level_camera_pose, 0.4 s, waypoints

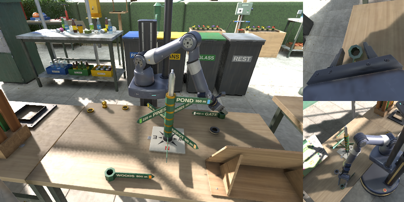R 494 666 929, 74 65 20, 26 0 -96, 62. Base. Camera 729, 0 54 84, 100 0 0
R624666482574565520526500404062 B500500500

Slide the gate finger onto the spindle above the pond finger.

R625676482574564520526500404062
